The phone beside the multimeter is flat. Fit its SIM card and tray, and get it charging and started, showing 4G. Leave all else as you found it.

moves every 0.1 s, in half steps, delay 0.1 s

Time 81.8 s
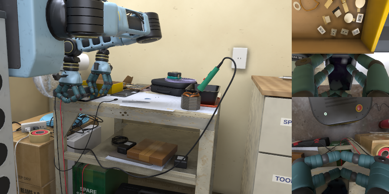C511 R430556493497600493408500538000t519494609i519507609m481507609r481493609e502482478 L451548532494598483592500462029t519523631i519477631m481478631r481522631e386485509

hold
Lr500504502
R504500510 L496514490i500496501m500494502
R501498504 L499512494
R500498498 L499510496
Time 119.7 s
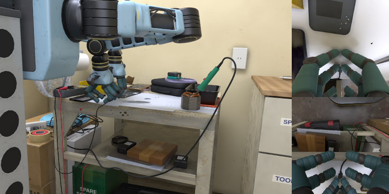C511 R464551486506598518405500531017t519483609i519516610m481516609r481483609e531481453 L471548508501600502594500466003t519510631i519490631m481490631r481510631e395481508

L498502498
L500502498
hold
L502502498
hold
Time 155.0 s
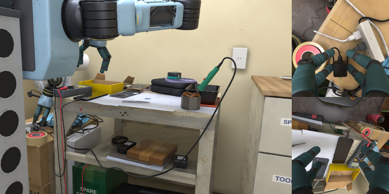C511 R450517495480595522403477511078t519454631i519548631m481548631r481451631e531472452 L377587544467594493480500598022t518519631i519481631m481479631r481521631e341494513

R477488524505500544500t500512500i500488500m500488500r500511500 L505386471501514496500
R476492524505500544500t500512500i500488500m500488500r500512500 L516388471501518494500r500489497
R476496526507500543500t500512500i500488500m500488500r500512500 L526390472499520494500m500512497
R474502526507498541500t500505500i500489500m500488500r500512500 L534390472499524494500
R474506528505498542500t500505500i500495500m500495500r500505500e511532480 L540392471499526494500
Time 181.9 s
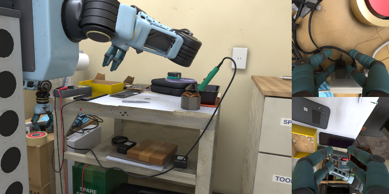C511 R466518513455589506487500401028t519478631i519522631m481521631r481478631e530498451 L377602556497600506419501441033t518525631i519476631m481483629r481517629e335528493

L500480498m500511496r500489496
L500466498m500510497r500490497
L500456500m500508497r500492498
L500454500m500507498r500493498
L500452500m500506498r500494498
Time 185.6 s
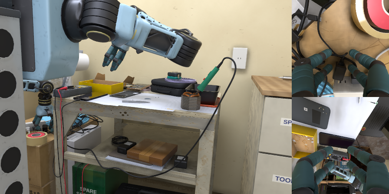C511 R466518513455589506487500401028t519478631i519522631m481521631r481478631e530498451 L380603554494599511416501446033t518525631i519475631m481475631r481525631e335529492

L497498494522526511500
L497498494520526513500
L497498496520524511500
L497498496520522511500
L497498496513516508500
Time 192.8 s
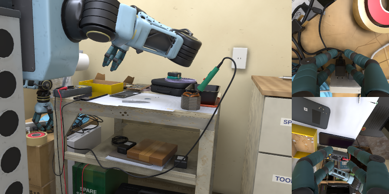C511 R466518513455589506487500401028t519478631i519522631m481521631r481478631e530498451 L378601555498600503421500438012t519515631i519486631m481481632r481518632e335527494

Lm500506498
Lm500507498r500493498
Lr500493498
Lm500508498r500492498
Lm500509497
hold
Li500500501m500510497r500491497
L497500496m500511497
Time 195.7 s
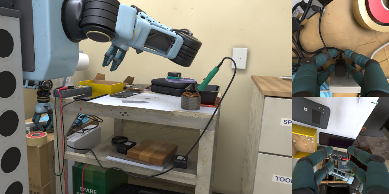C511 R466518513455589506487500401028t519478631i519522631m481521631r481478631e530498451 L378601556497600503422500438014t519515631i519485631m481483632r481518632e336527494

L498498502
L496498503r500480492
L496498503
L496498503m500521491
L496498503r500479491
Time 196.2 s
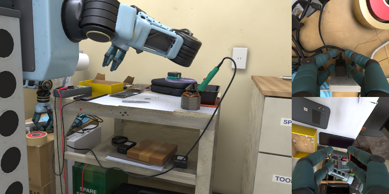C511 R466518513455589506487500401028t519478631i519522631m481521631r481478631e530498451 L377601556497600503422500438014t519515631i519485631m481483632r481518632e336527494

L497498505m500522491
Lr500478491
Lm500522490
Lr500478490
Lm500523490r500477490
hold
Lt500501500i500498500m500522490r500478490
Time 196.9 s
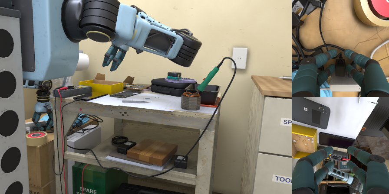C511 R466518513455589506487500401028t519478631i519522631m481521631r481478631e530498451 L377601557497600503422500438014t519515631i519485631m481483632r481517632e336527495

Lt500512500i500488499m500511492r500489492
Lm500509493r500490493
Li500487499m500507493r500492493
Li500490500m500506495r500494496
Li500492500m500505496r500496497
Lm500504498r500498499
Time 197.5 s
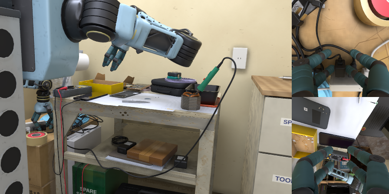C511 R466518513455589506487500401028t519478631i519522631m481521631r481478631e530498451 L377601557497600503422500438037t519527631i519473630m481481628r481517628e336527495

Lm500503499r500499499
Li500498501m500501500r500501501
Li500500501m500500501r500503501
Lm500499502r500504502
Li500501500m500498502r500506502
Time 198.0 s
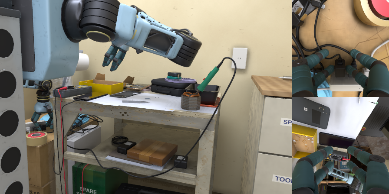C511 R466518513455589506487500401028t519478631i519522631m481521631r481478631e530498451 L377601557497600503422500438042t519527631i519469631m481480628r481519628e336527495

Li500502500m500497502r500506502
Li500503500m500495501r500505502
Lm500495501r500505501
Lr500505501
Lr500505501
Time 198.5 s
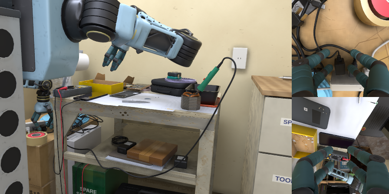C511 R466518513455589506487500401028t519478631i519522631m481521631r481478631e530498451 L377601557497600503422500438039t519527631i519472631m481475631r481524630e336527495

Lr500505501
Lr500505501
Lr500505501
hold
hold
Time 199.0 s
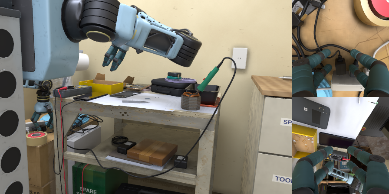C511 R466518513455589506487500401028t519478631i519522631m481521631r481478631e530498451 L377601557497600503422500438038t519527631i519473631m481474631r481527631e336527495

Lr500504501
hold
L500490498
L500478498
L500466500
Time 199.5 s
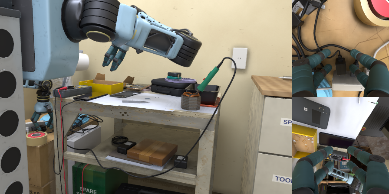C511 R466518513455589506487500401028t519478631i519522631m481521631r481478631e530498451 L377601557497600503422500438038t519527631i519473631m481474631r481528632e336527495

L500458500r500499500
L500456502r500497499
L502456500
L502468500
hold
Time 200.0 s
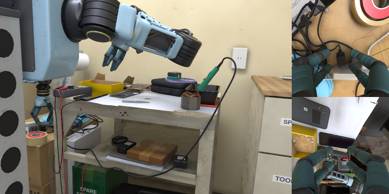C511 R466518513455589506487500401028t519478631i519522631m481521631r481478631e530498451 L377593557497600503422500438038t519527631i519473631m481474631r481528631e333525495

hold
hold
hold
L499496504502518500500t500511500i500490500m500489500r500510500
L495496509506538499500t500522500i500478500m500477500r500522500
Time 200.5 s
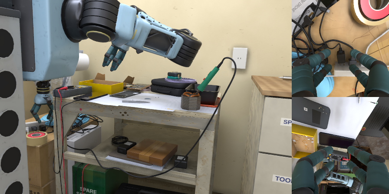C511 R466518513455589506487500401028t519478631i519522631m481521631r481478631e530498451 L377591557497600503421500438038t519527631i519473631m481473631r481528631e333524495

L494494511508552499500m500479500
L494496511510558498500
L492494513510562500500
L494494513510562500500
L492494513510562500500r500501500
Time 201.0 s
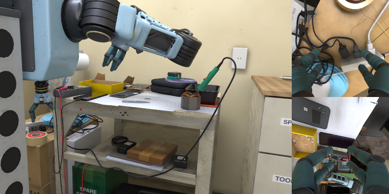C511 R466518513455589506487500401028t519478631i519522631m481521631r481478631e530498451 L376590560500600510404503473081t519549631i519451631m481452631r481549631e330522495

L494494513510562500500
L492494515510562498500
L492494515510562498500
L492494513510562498500
L492494513510562500500
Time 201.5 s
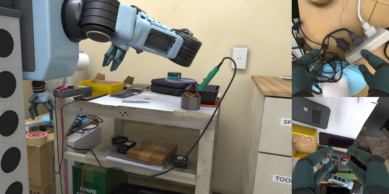C511 R466518513455589506487500401028t519478631i519522631m481521631r481478631e530498451 L375589564506599515402503519082t519549631i519451631m481451631r481549631e327520495

L494494513510562500500
L494496513510560500500
L494502511510560498500
L493508509510560496500
L495516505509558494500
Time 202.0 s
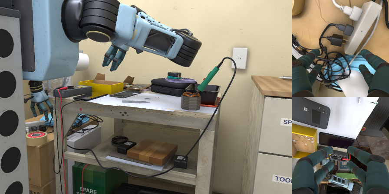C511 R466518513455589506487500401028t519478631i519522631m481521631r481478631e530498451 L374589567515597518420501560082t519549631i519451631m481451631r481549631e324517495

L496520503507552495500
L498516500506534497500
L500508498502518500500
hold
hold
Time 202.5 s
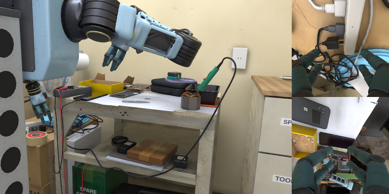C511 R466518513455589506487500401028t519478631i519522631m481521631r481478631e530498451 L373592567522596516441500580082t519549631i519451631m481451631r481549631e324518495

hold
L500508500
L500518500
L500524500
L500526500
L498526500
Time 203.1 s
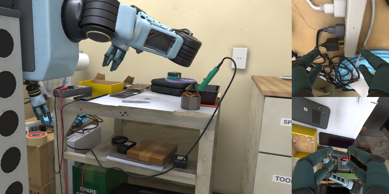C511 R466518513455589506487500401028t519478631i519522631m481521631r481478631e530498451 L373594567522596516441500581082t519549631i519451631m481451631r481549631e325519495

L500524500
L500516498
L500508498
hold
hold
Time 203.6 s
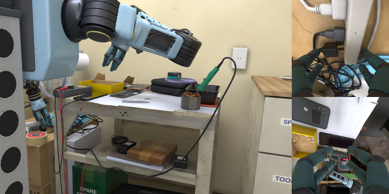C511 R466518513455589506487500401028t519478631i519522631m481521631r481478631e530498451 L373599568522596516441500581082t519549631i519451631m481451631r481549631e327520495

hold
Lt500488500i500511500m500512500r500488500
hold
Lt500488500i500511500m500512500r500488500
Lt500492500m500512500r500489500
Lt500501500i500499500m500512500r500488500
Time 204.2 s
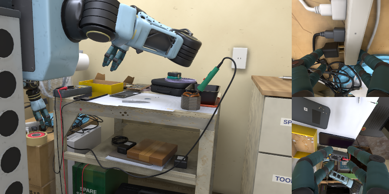C511 R466518513455589506487500401028t519478631i519522631m481521631r481478631e530498451 L373599568522596516441500581064t519539631i519458631m481463631r481538631e327520495

Lm500512500r500488500
Lt500499500i500501500m500504500r500495500
Lt500488499i500517499m500512497r500488497
Lt500474494i500538491m500529487r500471488
Lt500462487i500555477m500544473r500456474
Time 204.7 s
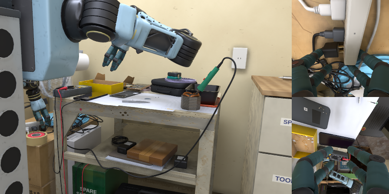C511 R466518513455589506487500401028t519478631i519522631m481521631r481478631e530498451 L373599568522596516441500581061t519537631i519459631m481477630r481523630e327520495

Lt500461485i500557473m500539473r500461473
Lt500459482i500557468m500529479r500471478
Lm500527480r500472479
Lm500526480r500473479
Lm500525479r500473478
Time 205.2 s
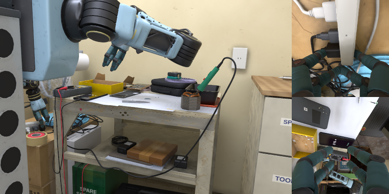C511 R466518513455589506487500401028t519478631i519522631m481521631r481478631e530498451 L373599568522596516441500581047t518530630i519467630m481496623r481506624e327520495

Lm500525478r500474477
Lm500524479r500475478
hold
Lm500523479r500476478
Lm500522479r500477479
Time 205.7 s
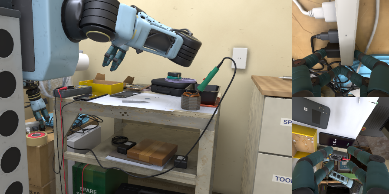C511 R466518513455589506487500401028t519478631i519522631m481521631r481478631e530498451 L373599568522596516441500581047t518530630i519467631m481496623r481506623e327520495

Lm500521480r500478479
Lm500520481r500479480
Lm500519482
Lr500480482
Lr500480483
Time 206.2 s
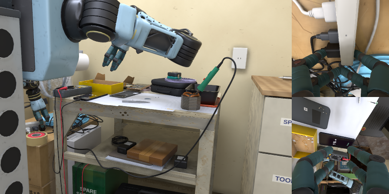C511 R466518513455589506487500401028t519478631i519522631m481521631r481478631e530498451 L373599568522596516441500581047t518530630i519467631m481496620r481506620e327520495

Lm500519484
Lm500518485r500480484
Li500555468
hold
hold
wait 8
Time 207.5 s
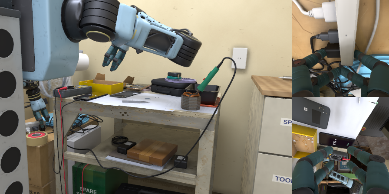C511 R466518513455589506487500401028t519478631i519522631m481521631r481478631e530498451 L373599568522596516441500581047t518530630i519466630m481496619r481506620e327520495

hold
hold
hold
hold
hold
Lt500461483
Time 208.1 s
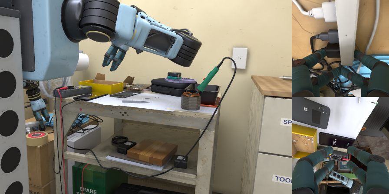C511 R466518513455589506487500401028t519478631i519522631m481521631r481478631e530498451 L373599568522596516441500581047t518530630i519466630m481496619r481506620e327520495

hold
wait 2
Lt501462483
hold
hold
Li500555467
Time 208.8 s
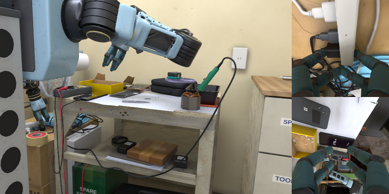C511 R466518513455589506487500401028t519478631i519522631m481521631r481478631e530498451 L373599568522596516441500581047t519530630i519466630m481496619r481506620e327520495

hold
hold
hold
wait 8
L500500500
hold
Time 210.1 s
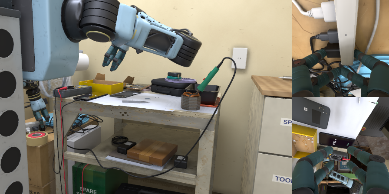C511 R466518513455589506487500401028t519478631i519522631m481521631r481478631e530498451 L373599568522596516441500581047t519530630i519466630m481496619r481506620e327520495

hold
hold
L500502498
hold
hold
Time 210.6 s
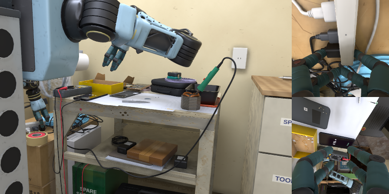C511 R466518513455589506487500401028t519478631i519522631m481521631r481478631e530498451 L373599568522596516441500581047t519530630i519466630m481496619r481506620e327520495

hold
L500502500
hold
hold
hold
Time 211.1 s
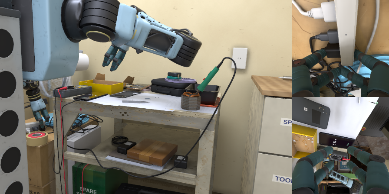C511 R466518513455589506487500401028t519478631i519522631m481521631r481478631e530498451 L373599568522596516441500581047t519529630i519466630m481496619r481506620e328520495

hold
hold
hold
hold
Lt500462484
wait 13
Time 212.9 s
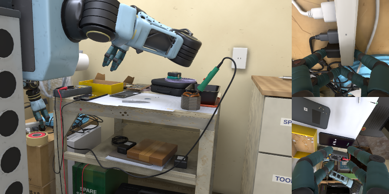C511 R466518513455589506487500401028t519478631i519522631m481521631r481478631e530498451 L373599568522596516441500581047t519529630i519466630m481496619r481506620e328520495

hold
hold
hold
hold
hold
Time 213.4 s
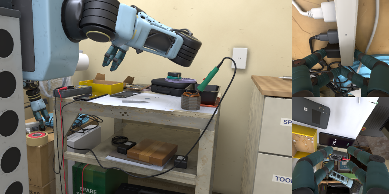C511 R466518513455589506487500401028t519478631i519522631m481521631r481478631e530498451 L373599568522596516441500581047t519529630i519466630m481496619r481506620e328520495

hold
hold
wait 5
Lt500465486i500552472m500516487r500483486
Lt500483496i500527493m500503495r500496495
Lt500501500i500499500m500492500r500508500
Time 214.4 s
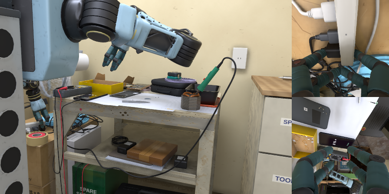C511 R466518513455589506487500401028t519478631i519522631m481521631r481478631e530498451 L373599568522596516441500581047t519529630i519466630m481496619r481506620e328520495

Lt500503500i500497500m500490501r500510501
Lt500504500i500496500m500489502r500511502
Lt500513500i500487500m500475508r500525508
Lt500516501i500483500m500471510r500528510
Lt500509501i500482500m500473509r500526508
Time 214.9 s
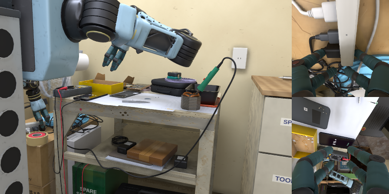C511 R466518513455589506487500401028t519478631i519522631m481521631r481478631e530498451 L373599568522596516441500581057t519536630i519462630m481483621r481519622e328520495

Li500495500m500482505r500517504
Lt500498500i500503500r500509502
Li500507500
Li500507500
L500498498i500506500
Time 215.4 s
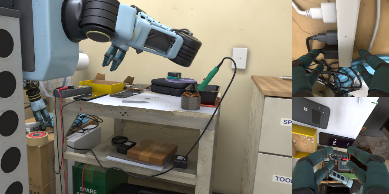C511 R466518513455589506487500401028t519478631i519522631m481521631r481478631e530498451 L373600568522596516441500581077t519544631i519451631m481455631r481545631e328521495

Lr500499500
Li500504501
L500496500m500501500
hold
Li500503500
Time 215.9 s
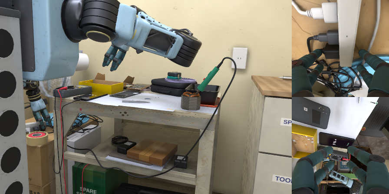C511 R466518513455589506487500401028t519478631i519522631m481521631r481478631e530498451 L373600568522596516441500580072t519544631i519456631m481455631r481544631e327520495

hold
L500496498
Li500501500
hold
Li500499500
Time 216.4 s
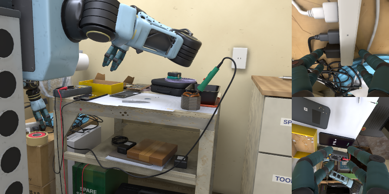C511 R466518513455589506487500401028t519478631i519522631m481521631r481478631e530498451 L373599568522596516441500580070t519544631i519458631m481455631r481544631e327520495

Li500498500
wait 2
L500480498
L502462498
L501442496500508500500
L500436490500520500500
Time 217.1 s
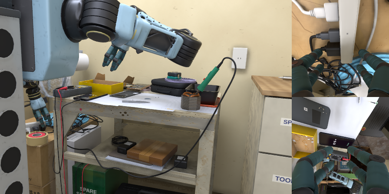C511 R466518513455589506487500401028t519478631i519522631m481521631r481478631e530498451 L373597568522596516441500580071t519544631i519456631m481455631r481544631e326519495

L501440480498544502500
L503452469499566504500
L506464463499580506500
L506472461499588506500
L507476458499590506500
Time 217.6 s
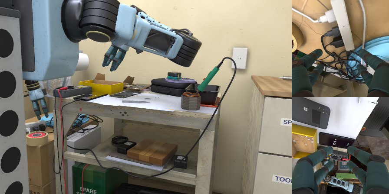C511 R466518513455589506487500401028t519478631i519522631m481521631r481478631e530498451 L374585563524597508471499596072t519544631i519456631m481455631r481544631e321514495

L507480456499590506500
L507484454501590506500
L507486452501590506500
L509490452503590506500
L510492452503590506500
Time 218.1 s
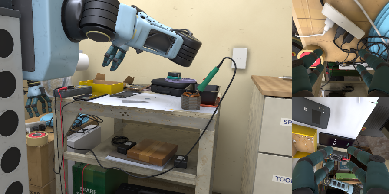C511 R466518513455589506487500401028t519478631i519522631m481521631r481478631e530498451 L375581554519598494536499593072t519544631i519456631m481456631r481544631e321512496

L510494450503590506500
L510494450503588506500
L509494454505584505500
L507496458503574504500
L503498471502550502500
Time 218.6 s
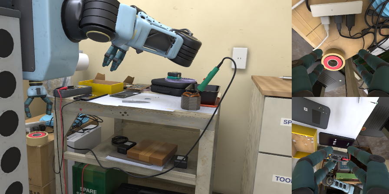C511 R466518513455589506487500401028t519478631i519522631m481521631r481478631e530498451 L377580543508599488586499552072t519544631i519456631m481456631r481544631e320511496

L502498486500526502500
hold
hold
L500500498
hold
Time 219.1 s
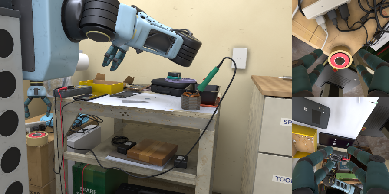C511 R466518513455589506487500401028t519478631i519522631m481521631r481478631e530498451 L377580540504599487595500531072t519544631i519456631m481456631r481544631e320510496

L502502488500502500500t500487500i500512500m500512500r500488500
L505508471498506498500m500513500
L507514452496510499500t500488500i500511500m500512500r500488500
L509518440494514499500t500493500i500512500m500512500r500488500
L510520434494516499500t500495500i500505500m500505500r500495500
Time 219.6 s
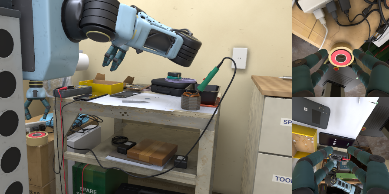C511 R466518513455589506487500401028t519478631i519522631m481521631r481478631e530498451 L378582535504599485596500527048t519531631i519467631m481467631r481533631e319511495

L511522431494516499500t500495500i500505500m500505500r500495500
L511522431494516499500i500506499m500506499r500494499
L511522431494516499500t500485496i500525492m500524493r500475492
L512522433494516499500t500494499i500510498m500509498r500490498
L511522431494516499500t500502501i500497501m500497501r500503501
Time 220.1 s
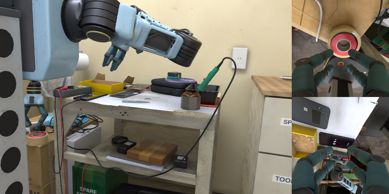C511 R466518513455589506487500401028t519478631i519522631m481521631r481478631e530498451 L381586520503598481599500516020t519520629i519484629m481483629r481517629e317512492

L511524431494516499500
L510528434494516499500
L508538446494512499500
L505550467496508499500i500498500
L503556483
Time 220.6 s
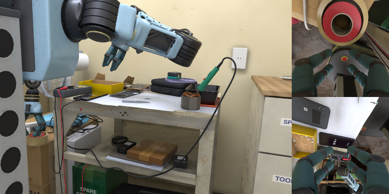C511 R466518513455589506487500401028t519478631i519522631m481521631r481478631e530498451 L383593507501597476600500505033t519525631i519476631m481476631r481524631e316515490

L501552494
L500538498
L500522498
L500508498
hold
